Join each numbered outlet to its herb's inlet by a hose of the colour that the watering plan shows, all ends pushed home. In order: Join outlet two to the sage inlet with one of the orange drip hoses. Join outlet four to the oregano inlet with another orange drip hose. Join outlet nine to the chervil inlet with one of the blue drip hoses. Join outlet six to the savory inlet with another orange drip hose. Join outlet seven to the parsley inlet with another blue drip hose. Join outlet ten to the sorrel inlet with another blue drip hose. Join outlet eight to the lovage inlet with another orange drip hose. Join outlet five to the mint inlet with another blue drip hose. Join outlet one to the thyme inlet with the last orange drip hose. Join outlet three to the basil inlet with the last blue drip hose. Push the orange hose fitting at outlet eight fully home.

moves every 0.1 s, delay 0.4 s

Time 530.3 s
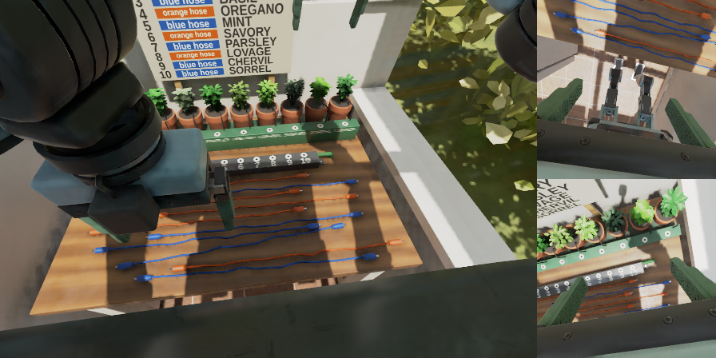C554 R527553385498596527600500507110e567523308 L469569279501600500599499510110e395537289

R500470498502500500500e487496497 L500477499502500500500e499474489
R501469498e481490493 L500474498e499472487
R500476499e477487491 L500477499e499475486
R500486501e473486488 L500483501e499481486
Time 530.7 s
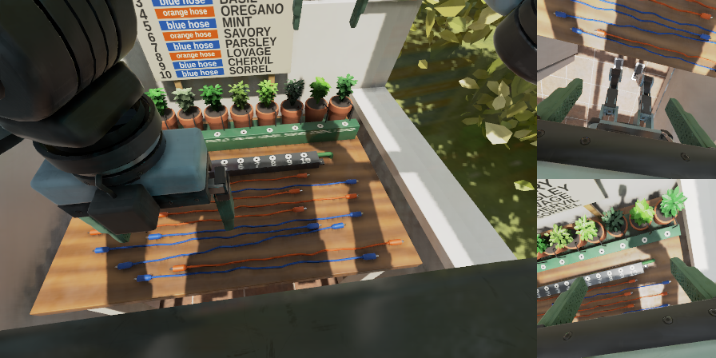C554 R527552386498596528600500507110e567524309 L469568279501600500599499510110e395536289

R500498503498500500500e467482484 L500491502499500500500e498488484
R499508504498500500500e473488487 L499499502498500500500e498497490
R499511502 L499504501
hold
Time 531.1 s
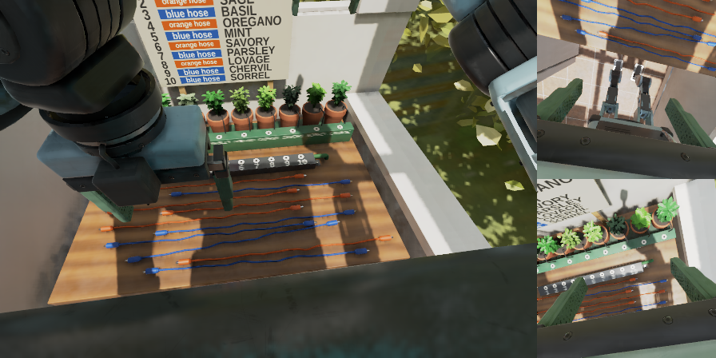C553 R526548392498595530600500507110e559529314 L468567286501600502599499510110e394534291

hold
hold
R500502497499499499460 L508503507497502497460e500497500
R501507495498497498460 L516508518493505494460e504501502
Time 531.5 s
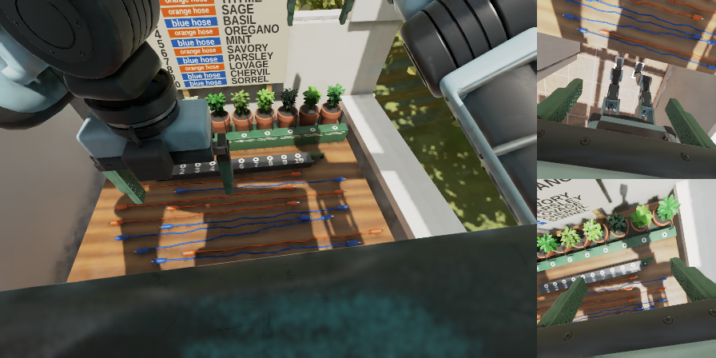C553 R525557400498596526600500508110e548531317 L467572294501600499599499510110e393539294

R502511493497494496460 L523514531490509491460e511515508
R504514491496493496460 L528518539488513488460
R505517489496493496460 L526522542487516488463
R504514489496492495500 L522522543489518488500
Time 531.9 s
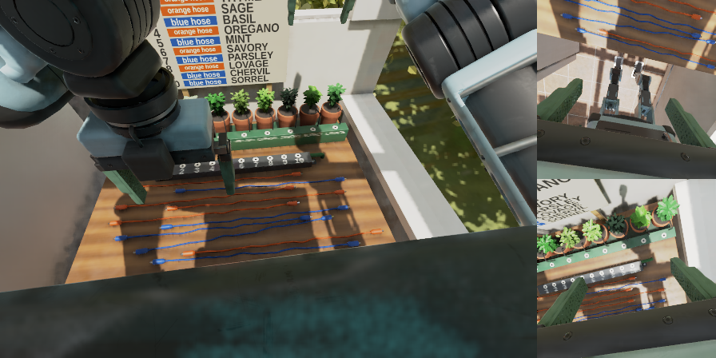C553 R525556399498596527600499508109e548531316 L469572295502600498600498509106e393537294

R504515488496492495500 L515525542491519489500
R503516488496492495500 L508527541493521491500
R504517489495493495500 L500528539496522493500e529510508
R503516489495493495500 L493528537498523495500e526499507
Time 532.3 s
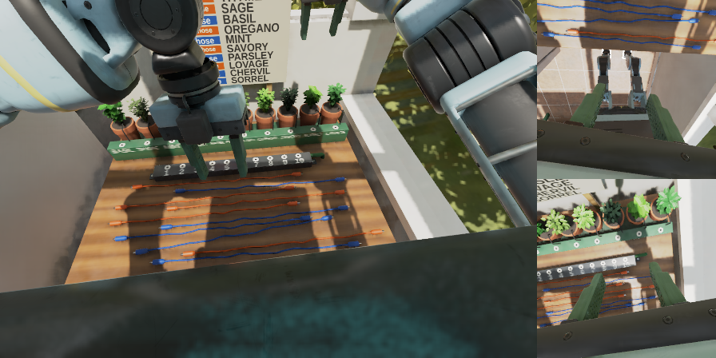C554 R527562395502598522598494518051e553539317 L480579309515597479598483493048e400547298

R504515489496493496500 L483528534500524498500e524496505
R504516489495492496500 L477529530502524500500
R503515489495492495500 L471528527503524502500
R503516489496493495500e507509500 L467527524504523504500
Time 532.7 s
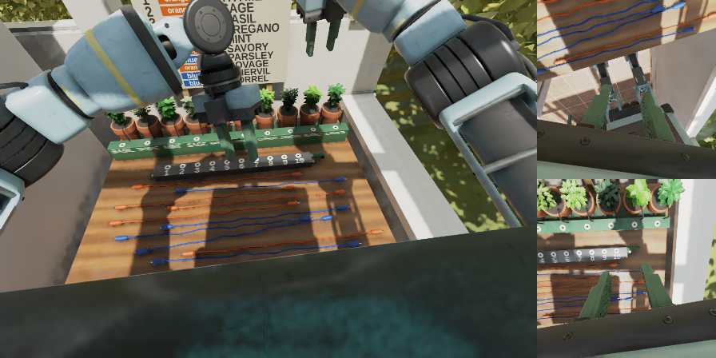C554 R528569390507598516595489530040e557545318 L484591327518591462589468467040e413555302

R502513491497494496500e508505500 L470522518504519505500
R502508493497496497500e506501500 L477515512503513504500
R501505496e502500500 L487507506502507503500
L495502502
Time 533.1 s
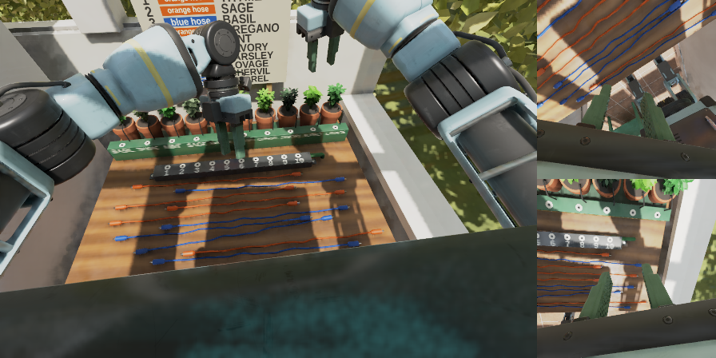C554 R529576385512599510590485541040e559550318 L475604341505591458571468438040e423555304

hold
L500501500500500500500
hold
hold
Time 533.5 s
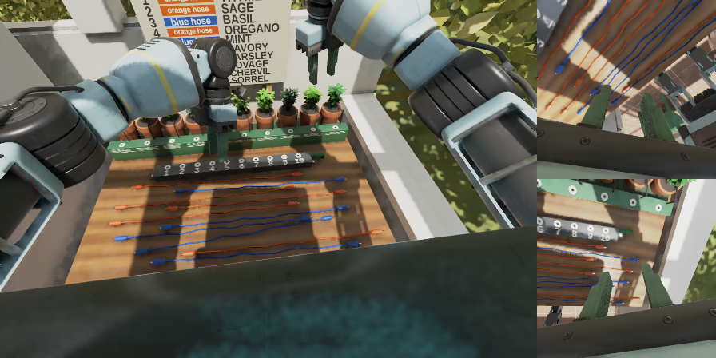C554 R530580382516598507586483547040e562552318 L465611346492592462559473424040e425556304

R498501499501496497500 L495503499500502501500
R495502498501491493500e500494500 L489509498501505503500
R492505497502487489500e499490500 L481514497501508505500
R490505496503484486500e497488500 L475517497501510507500
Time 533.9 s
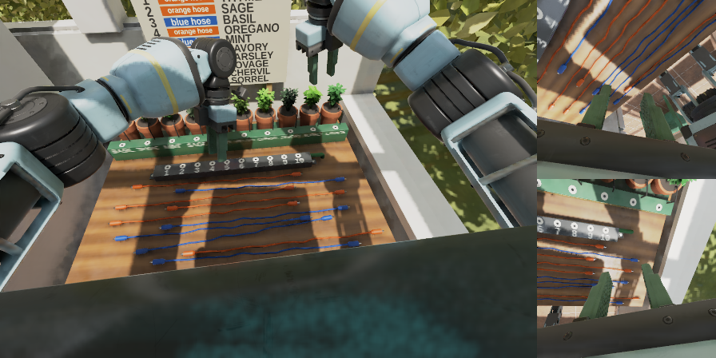C554 R530580382516598507586483547040e562552318 L465611346492592463558474423040e425556304

R489507495502483484500e495488500 L473518498501511508500
R490509495501483484500e493488501 L473519499501512508500
R491510494501483483500e493488500 L472517500501512507500
R491509493501483483500e491486499 L472514501502511507500
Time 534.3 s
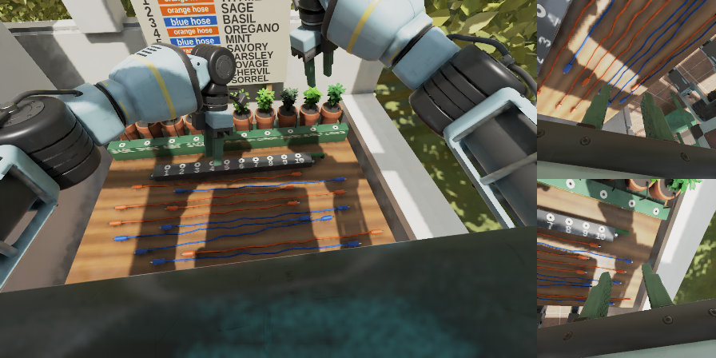C554 R528581382524596511578474556040e562550318 L461614346485592464554477419040e422557304

R491512491500484483500e489490499 L472515502502511508500
R492513491500486483500e487493499 L473514502501511508500
R495513492499489485500e488494499 L478510503501509506500
R497509494499492489500e491496500 L484507503501506504500
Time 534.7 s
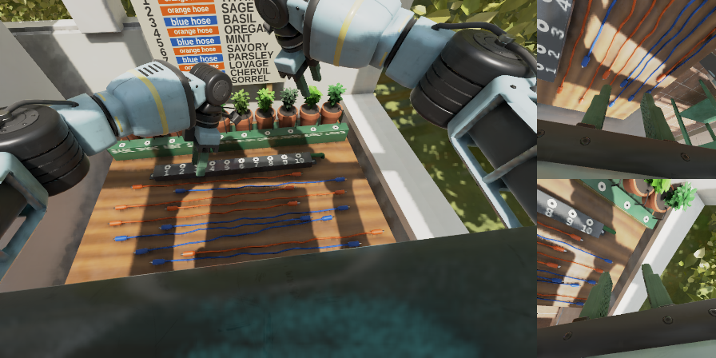C554 R524585380543588522553456573040e559544318 L449622345469590470541484410040e418559302

R499505496 L491504502501503502500
R499501499500499499500
hold
hold
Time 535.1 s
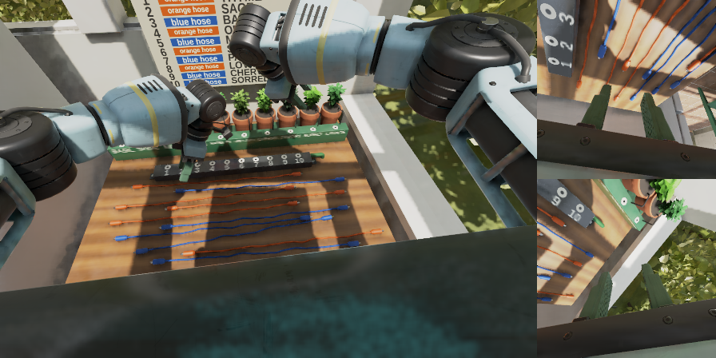C554 R521590376558575532524447581040e554541318 L438628347456587478528490405040e414560302

hold
hold
B501498499
B506492495
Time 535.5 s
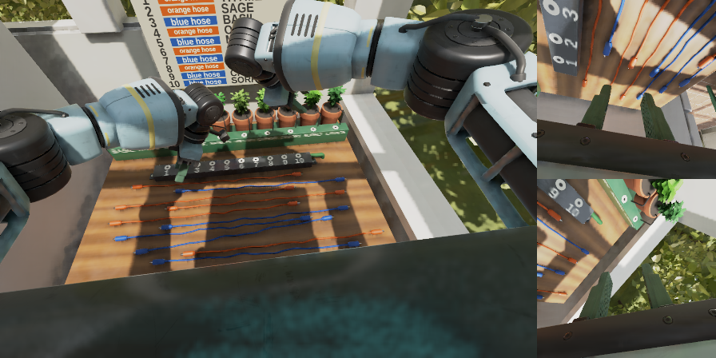C554 R521591375560573534519446582040e553540318 L435629347454586480526491404040e412560301

B512484489
B516476485
B519471483
B520470482
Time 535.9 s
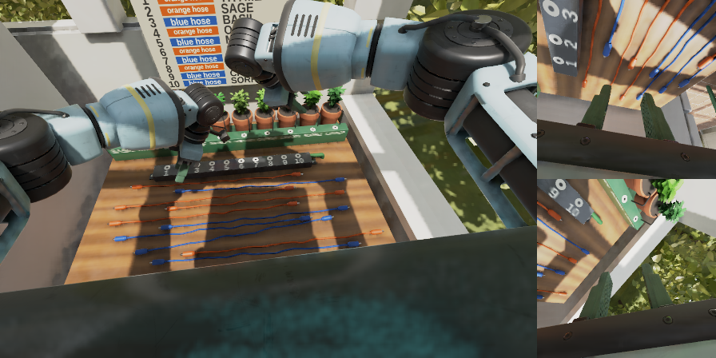C553 R521591375560573534519446582040e553541318 L436629347454587480526491404040e412561301

B519472483
B515478486
B510485491
hold
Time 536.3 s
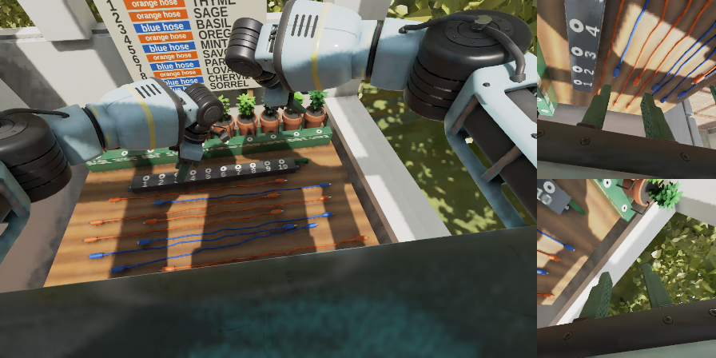C554 R521591375560573534519447582040e551541317 L435629347454586480526491404040e410561299

B502503509
B504510527
L497500500500500500500 B506515544
B508519556
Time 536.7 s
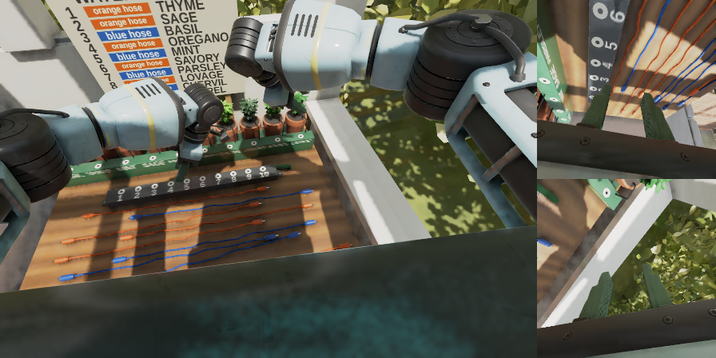C554 R520592375559573534519447583040e552540317 L435629347454586480526491404040e411560300

B509521561
B509520560
B508517552
B506512538
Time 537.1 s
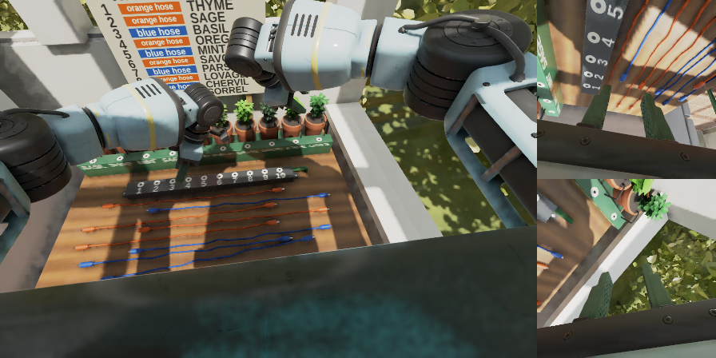C554 R520591375560573534519447582040e556540316 L435629347453586480526491404040e415560303

B503506520
hold
R503500499
hold
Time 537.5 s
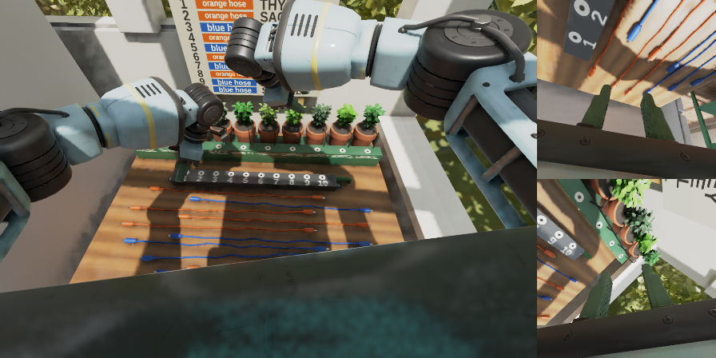C554 R521591375560573533519447582040e556541317 L436629347454586480526491404040e415560302

hold
hold
hold
hold
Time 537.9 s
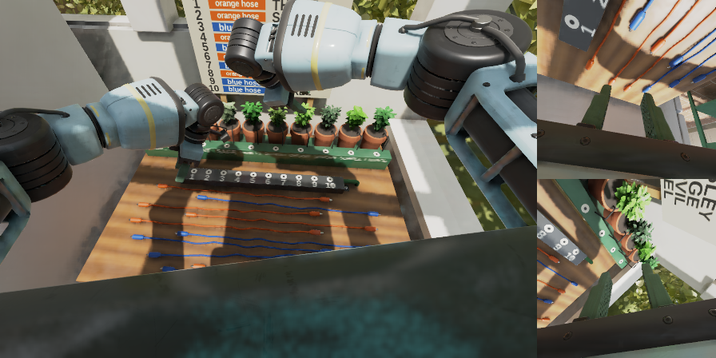C553 R521591375560573534519447582040e553541318 L435628347454586480526491404040e412560301

R501501499500499499500 L500500500
R501507496499497496500e498498500 L496504501500502502500
R502514491498494491500e494495499 L490508502500505503500
R502524484495492486500e487496499 L483509504501508505500
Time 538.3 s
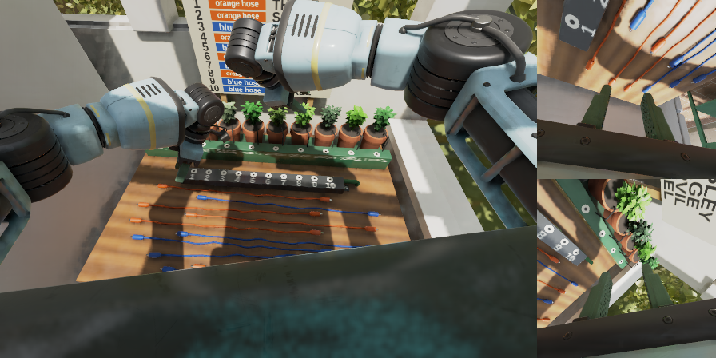C554 R521591375560573534519447582040e553541318 L436629347454586480526491404040e413560301

R504532478492492482500e484505499 L476508506502509506500
R509541472488494484500e489518501 L472510507502510507500
R514544469485498488500e497524501 L471507509502510507500
R520547468483503494500e505527501 L472506510502510507500
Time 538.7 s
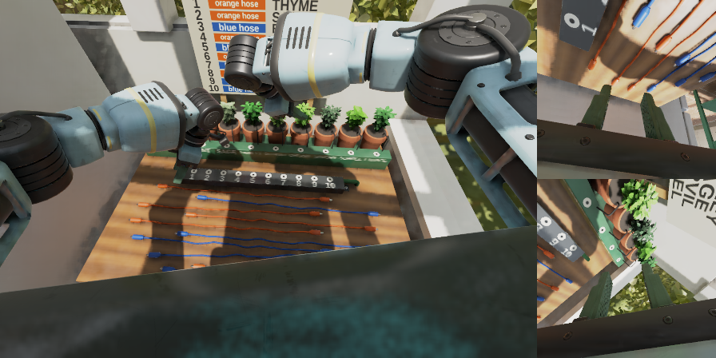C554 R521596372564568536508447585040e552540318 L433631348450585482521492403040e412561301

R523548467481506499500 L472506510502510507500
R526546468480509503500 L471505511502510507500
R525543470480510506500 L472505512502510507500
R520533476484508506500 L477503510501508506500
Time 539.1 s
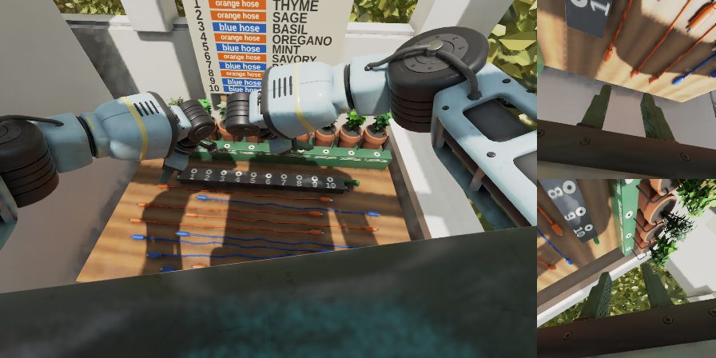C554 R526613360575560528493465593040e548545318 L421634351440579493507497400040e409561300

R514523484489506506500 L484501507501505504500
R507512492 L492500504501503502500
R502503497498502501500
hold
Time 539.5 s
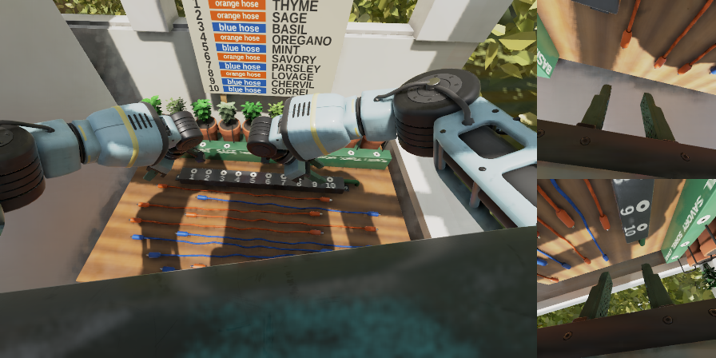C554 R536633347573568500507493600040e556558318 L409637356432573505493499400040e405562299

R500500500500500500500 L500501500
hold
R501501501 L500501500
R502507501 L502507501
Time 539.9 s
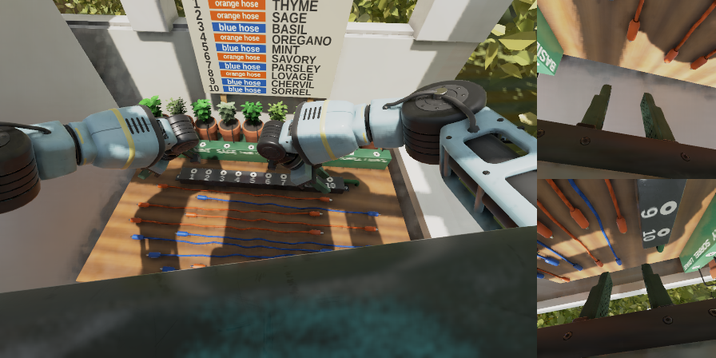C554 R539637343570571492511500599040e561561317 L406637358430571508489500401040e403562298

R505514500 L504514501
R506519499 L507519501
R507519500e499507499 L507519501
R506517500 L506518501
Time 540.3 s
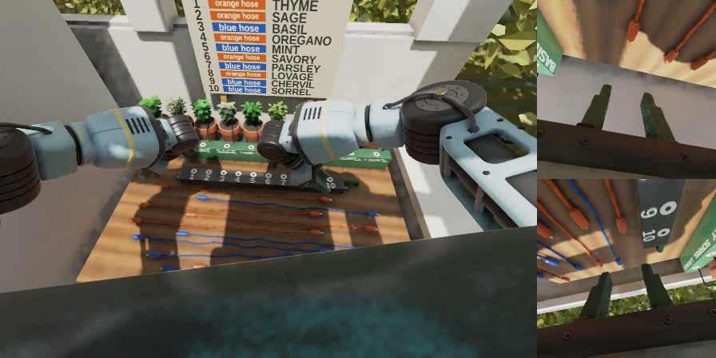C554 R539637344570571492511500599040e561561317 L406637358430571508489500401040e403562298

R505513500 L504515501
R502508499 L502508501
R501503500
hold
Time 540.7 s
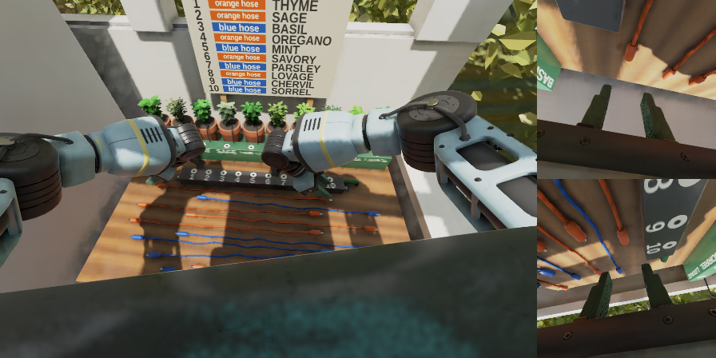C554 R542645343570571492511500599040e560565317 L408645358430571508489500401040e408567299

L500500500
R500502500500500500484 L500501500500500500484
R500508502 L500508502
R500515503 L500516503
R500519502 L501520502500501500500
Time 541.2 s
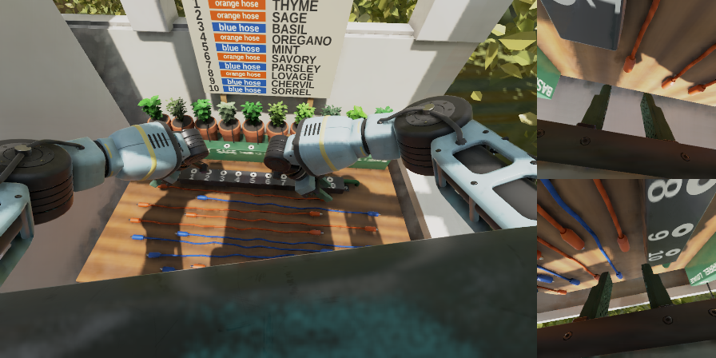C554 R543648343570571492511500599040e560567316 L409648358430571508489500401040e410570299

R500518502 L501518501
R499516501 L500515500
R499512500 L500512500
R500509499 L500508500
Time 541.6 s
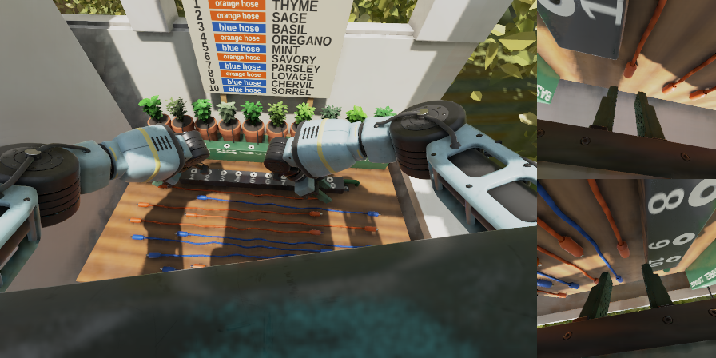C554 R543651344570571492511500599037e559569316 L409652359430571508489500401024e413573298

R500505500 L500505500
R500503500
L500503500
hold
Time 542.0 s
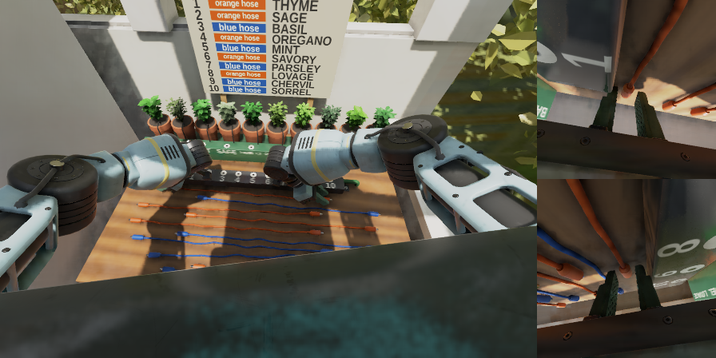C554 R543658344570571492511500599024e556574314 L410658359430571508488500401024e416578298

hold
R500503500500500501476 L500503500500500500476
hold
hold
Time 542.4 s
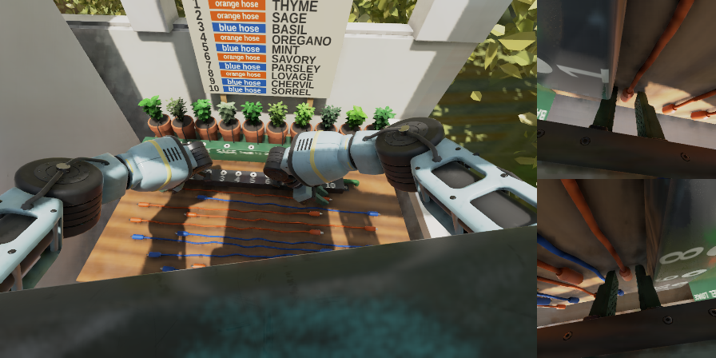C553 R543659345571570492511500599024e556575314 L409659360430571509488500401024e417579298

hold
hold
hold
R498487502 L503490505e500490504
